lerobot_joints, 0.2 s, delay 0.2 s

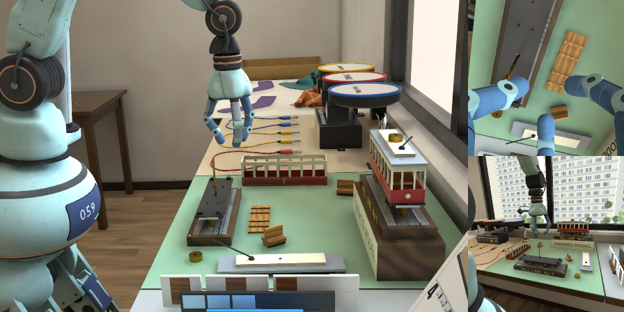R joints -8 14 117 -2 42 13, 406 53 183, 1 -1 -100, 100 -7 1, 39, tips 0 -27 147, 24 14 147, -24 14 146. Torso joints 282. Base. Camera 654 -997 478, -22 93 -30, 98 21 -6
{"j1.pos": -7.7, "j2.pos": 13.7, "j3.pos": 116.6, "j4.pos": -2.3, "j5.pos": 41.8, "j6.pos": 13.2, "grip.pos": 27, "thumb_x.pos": 0.0, "thumb_y.pos": -26.6, "thumb_z.pos": 146.6, "index_x.pos": 24.3, "index_y.pos": 14.0, "index_z.pos": 146.6, "middle_x.pos": -23.9, "middle_y.pos": 13.8, "middle_z.pos": 146.4, "t1.pos": 282.0, "forward.pos": 0.0, "left.pos": 0.0, "turn_left.pos": 0.0}

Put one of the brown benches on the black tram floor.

{"j1.pos": -11.6, "j2.pos": 26.8, "j3.pos": 100.3, "j4.pos": -3.1, "j5.pos": 45.3, "j6.pos": 47.1, "grip.pos": 17, "thumb_x.pos": 0.0, "thumb_y.pos": -19.6, "thumb_z.pos": 144.5, "index_x.pos": 15.3, "index_y.pos": 8.9, "index_z.pos": 143.5, "middle_x.pos": -14.9, "middle_y.pos": 8.7, "middle_z.pos": 143.4, "t1.pos": 282.0, "forward.pos": 0.0, "left.pos": 0.0, "turn_left.pos": 0.0}
